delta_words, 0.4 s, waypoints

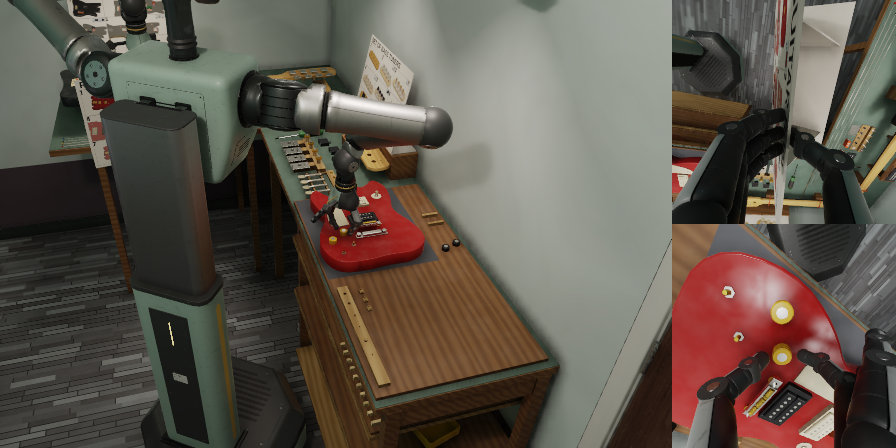R 44 1041 1422, -1 100 2, -83 -2 55, 31, tips 0 -26 145, 23 92 138, 0 23 146, -23 90 138. L -599 721 1793, -3 100 7, -42 -8 91, 0, tips 0 9 144, 23 -6 146, 0 -6 146, -23 -6 146. Base. Camera 1122, 1 59 81, 100 -2 0

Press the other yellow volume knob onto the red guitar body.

R left 13 up 15 away 11 tipaway 1 tipleft 2 close 1t500500499i500510491m500500500r500512492 L up 1 tipaway 0t500478487i500513494m500514493r500513494 B500500500
